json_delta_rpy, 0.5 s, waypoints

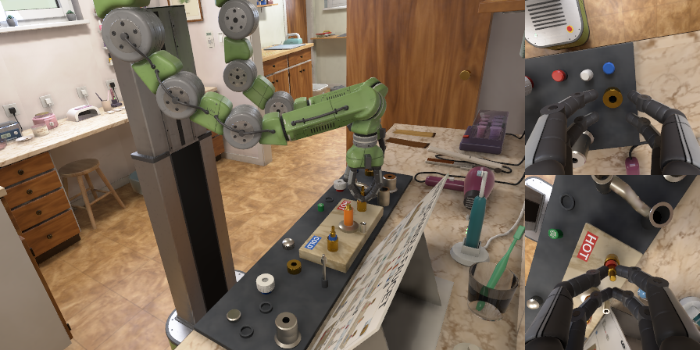R 533 83 102, 0 0 -100, 87 50 0, 6, tips 18 -11 145, 18 11 146, -18 4 146, -18 -5 145. L 452 380 58, 0 0 -100, 18 98 0, 41, tips 19 29 146, 18 -28 147, -18 -28 146, -18 29 146. Base. Camera 816 -739 593, -54 72 -43, 82 56 -10

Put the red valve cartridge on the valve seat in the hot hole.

{"right": {"position": {"x": -0.7, "y": -0.5, "z": -12.4}, "grip": 0.00, "thumb": {"thumb_x": 0.0, "thumb_y": 27.0, "thumb_z": -16.1}, "index": {"index_x": 0.0, "index_y": -41.0, "index_z": -29.0}, "middle": {"middle_x": 0.0, "middle_y": -38.6, "middle_z": -30.7}, "ring": {"ring_x": 0.0, "ring_y": 37.6, "ring_z": -28.6}}, "left": {"position": {"x": -0.1, "y": 0.1, "z": 0.0}, "thumb": {"thumb_x": 0.0, "thumb_y": -0.5, "thumb_z": -0.1}, "index": {"index_x": 0.0, "index_y": -0.1, "index_z": -0.1}, "middle": {"middle_x": 0.0, "middle_y": -0.3, "middle_z": 0.1}, "ring": {"ring_x": 0.0, "ring_y": -0.1, "ring_z": 0.1}}, "base": {"forward": 0.1, "left": -0.1, "turn_left": 0.0}}
